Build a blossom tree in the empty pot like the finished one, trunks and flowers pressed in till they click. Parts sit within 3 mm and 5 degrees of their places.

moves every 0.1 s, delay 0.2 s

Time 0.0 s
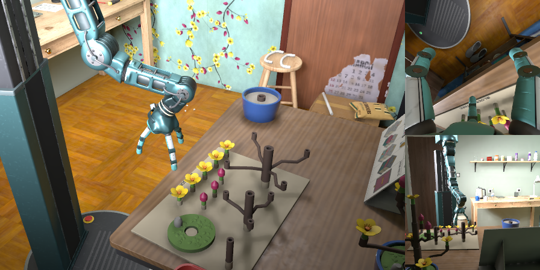C534 R469700526500600500599500490148t500416653i573542653m427542653e426616532

hold
R499498496500499498500t500506500i495497500m505497500
R498496490500498495500t500512500i490494500m510494500
R499491482500497492500t500511500i490494500m510494500
R502485475500495489500t500508500i491495500m509495500
R505480469501492487500t500506500i491495500m509495500
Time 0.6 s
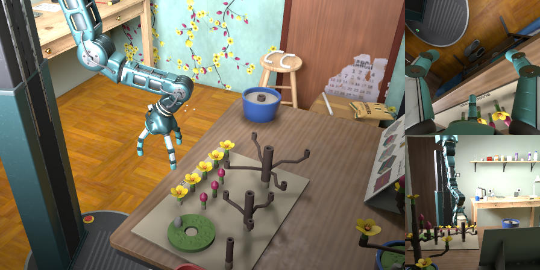C534 R469698521507600500599493492129t500427653i563537653m437537653e421617532

R508476465500490486500t500505500i491495500m509495500
R509472461499488487500t500506500i491495500m509495500
R508471459498486489500t500507500i491495500m509495500
R506471458497486491500t500508500i490494500m510494500
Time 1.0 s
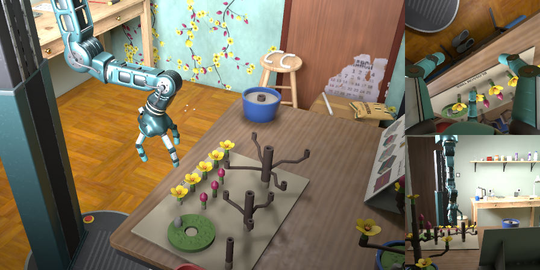C534 R472686504528596504595471509105t500435653i551530653m449530653e414618531

R503471457496485493500t500508500i490494500m510494500
R498472457495485495500t500508500i490494500m510494500
R493473457494485497500t500508500i490494500m510494500
R490473457494485499500t500508500i489494500m511494500
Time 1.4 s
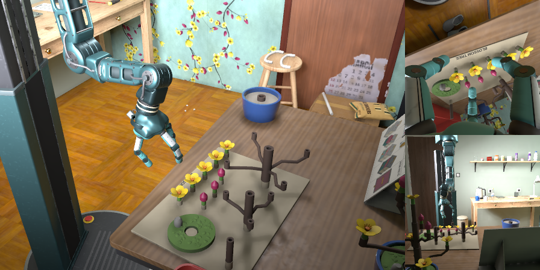C534 R473673485536593506588464532080t500446653i539523653m461523653e415617528

R486474457494486501500t500510500i489494500m511494500
R482476458494486503500t500512500i489493500m511493500
R478477460494487504500t500512500i495497500m505497500
R475476461494488506500t500513499i495497499m505497499
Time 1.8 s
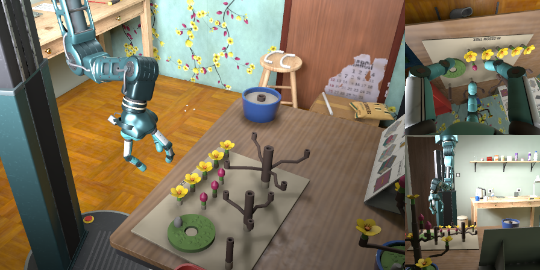C534 R467663469534594506580467551055t500457653i528516653m472516653e418616522

R473477463494488507500t500507499i498499499
R470477465495488508500t500511496i483490493m517490493
R468478467495489510500t500502500i499499500m501500500
R468477468496490511500t500502501
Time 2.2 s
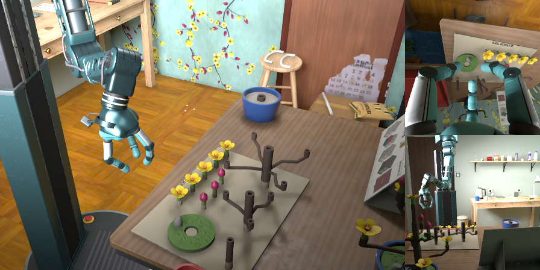C534 R453652450522597504570481568028t500472650i517510650m484510650e420615514

R468477471497490512500t500501502
R473480477497491511500t500511496i487492494m513492494
R480485484498493509500t500501500i501501500m499501500
R491490492498495507500
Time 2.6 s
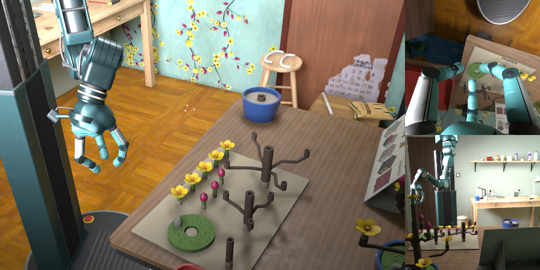C534 R441644439508600501563494578029t500475651i519511651m481511651e421612506

R501496500499497505500i508505503
R505500504
hold
hold
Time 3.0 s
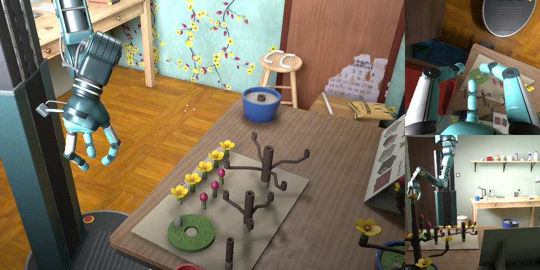C534 R439641438500600500559500581036t500473652i523513652m477513652e422611505

hold
R500500500 B502500501
B511500510
B526501525
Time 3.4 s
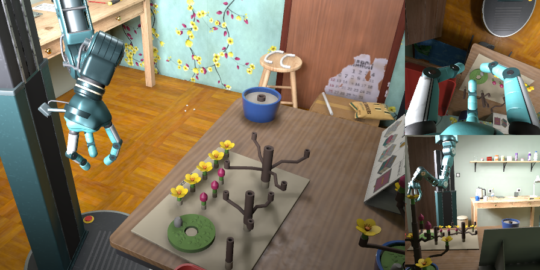C534 R440641438500600500559500581036t500473652i523513652m477513652e422612505

B540501539
B548502545
R508501501 B548502545
B540502538
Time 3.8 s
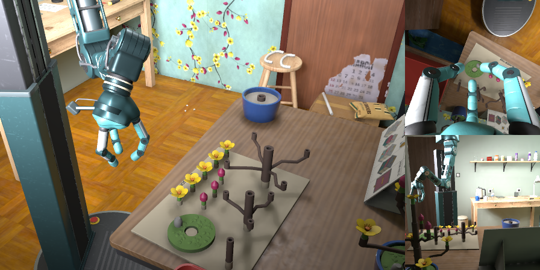C534 R469641444500600500549499587036t500473652i523513652m477513652e440612508

R496499501 B526501523
B509500508
hold
R493499498500500499500
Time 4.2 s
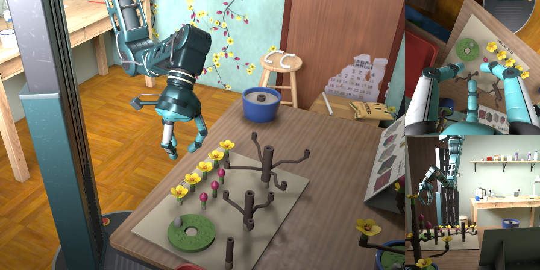C534 R486642449499600500544500590036t500473652i523513652m477513652e455611512

hold
hold
hold
hold
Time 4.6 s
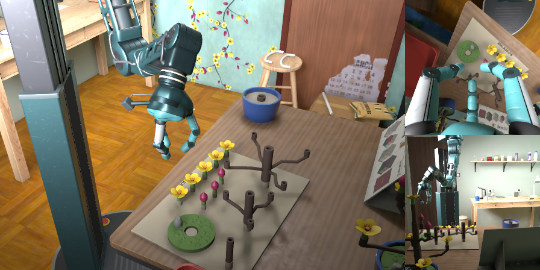C534 R482641448500600500544500590036t500473652i523513652m477513652e454612512

R498499500
hold
hold
R501501500
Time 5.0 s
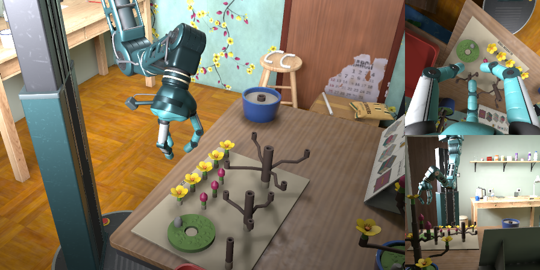C534 R483641449500600500544500590036t500473652i523513652m477513652e454612512

R502504501e500504500
R501509501e500509500
R499515500e500515500
R499519499e500519500
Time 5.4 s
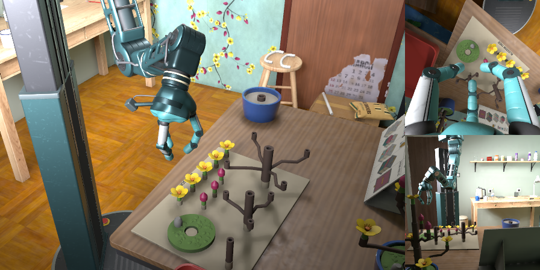C534 R483643449500600500544500590036t500473652i523513652m477513652e454613512

R499524500e499521501
R501525500e499521502
R501523500e499520501
R500520500e500520500
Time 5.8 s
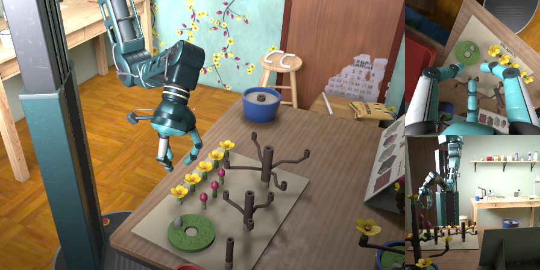C534 R483653449500600500544500590036t500473652i523513652m477513652e454622512

R499520500e500521500
R499520500e500521500
R500519500e500520500
R500520500e500520500
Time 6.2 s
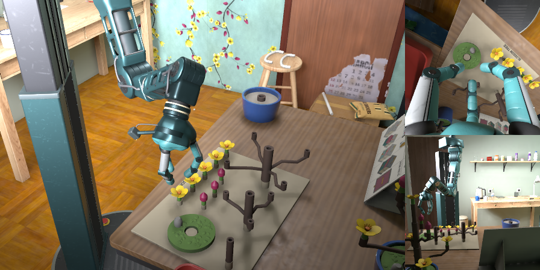C534 R483664449500600500544500590036t500473652i523513652m477513652e454631512

R501519500e500520500
R500519501e500520500
R500519500e500520500
R500520500e500520500
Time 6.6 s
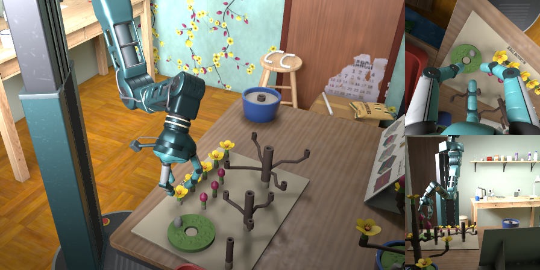C534 R483672449500600500544500590036t500473652i523513652m477513652e454640512

R500519500e500520500
R500519500e500520500
R500520500e500520500
R500520500e500520500
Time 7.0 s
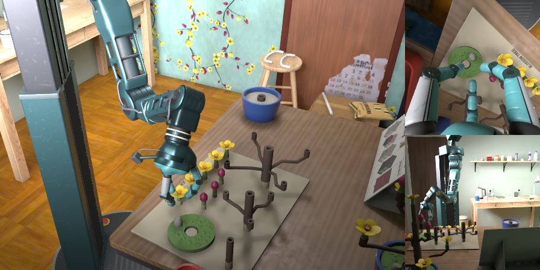C534 R483681449500600500544500590036t500473652i523513652m477513652e454649512

R500519500e500520500
R500515500e501519499
R500509500e502515498
R500504500
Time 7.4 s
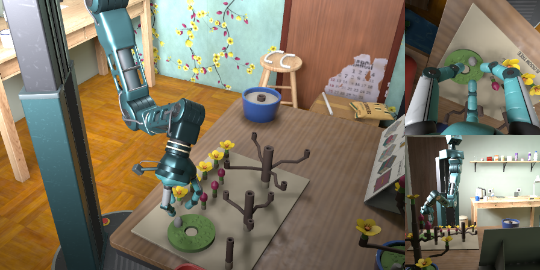C534 R483688449500600500544500590036t500473652i523513652m477513652e454657512

hold
hold
hold
hold
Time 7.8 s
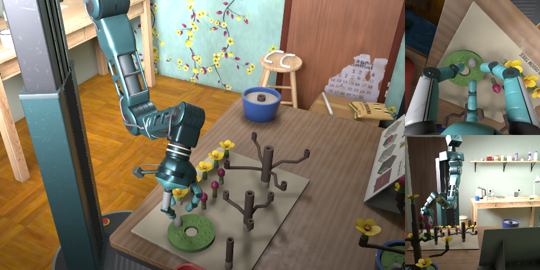C534 R483689449500600500544500590036t500473652i523513652m477513652e454659512

R500507501
R499513501
R499517500
R500517500
R500515500
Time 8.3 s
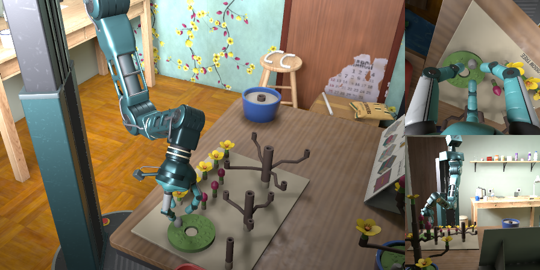C534 R483692449500600500544500590036t500473652i523513652m477513652e453660513

R500512500t500502500i498499500m501499500
R500508500t500508500i493496500m506496500
R500504500t500511500i490494500m509495500
R500502500t500505500i496498500m505497500
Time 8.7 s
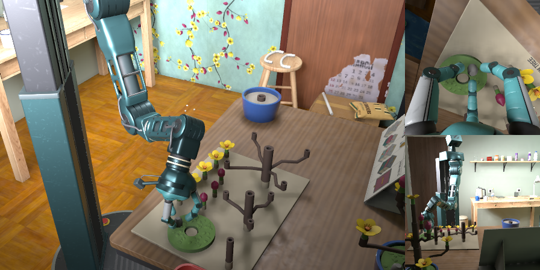C534 R483699449500600500544500590032t500476652i521512652m479512652e452660514

Rt500504498i494497497m506497497
Rt500509495i488493493m511493494
Rt500512494i484491491m515491492
Rt500509496i488493494m511494495
hold
